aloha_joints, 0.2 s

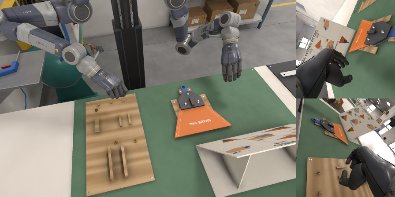R joints 68 93 -110 127 61 -25 18, 392 -114 91, 19 11 -98, 57 80 20, 9, tips 17 29 106, 18 63 107, 6 43 74, -10 41 66, -21 39 60. L joints 89 20 -43 120 54 -92 -56, 400 376 97, 33 18 -93, -83 52 -20, 30, tips 15 -24 125, 21 -69 126, 4 -69 125, -12 -70 122, -27 -72 109. Torso joints 627. Base. Camera 909 -79 699, -61 11 -78, 22 98 -3
[1.547, 0.357, -0.748, 2.091, 0.945, -1.606, -0.981, 0.31, 0.015, -0.024, 0.125, 0.021, -0.069, 0.126, 0.004, -0.069, 0.125, -0.012, -0.070, 0.122, -0.027, -0.072, 0.109, 1.191, 1.623, -1.920, 2.221, 1.061, -0.440, 0.314, 0.10, 0.017, 0.029, 0.106, 0.018, 0.063, 0.107, 0.006, 0.043, 0.074, -0.010, 0.041, 0.066, -0.021, 0.039, 0.060, 0.627, 0.000, 0.000, 0.000]

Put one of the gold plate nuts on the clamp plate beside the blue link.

[1.547, 0.358, -0.748, 2.091, 0.945, -1.605, -0.980, 0.31, 0.015, -0.024, 0.125, 0.021, -0.069, 0.126, 0.004, -0.069, 0.126, -0.012, -0.070, 0.122, -0.027, -0.072, 0.109, 1.287, 1.773, -1.964, 2.205, 1.354, -0.372, 0.145, 0.11, 0.018, 0.028, 0.106, 0.018, 0.066, 0.107, 0.006, 0.044, 0.074, -0.010, 0.040, 0.066, -0.021, 0.039, 0.060, 0.626, 0.000, 0.000, 0.000]
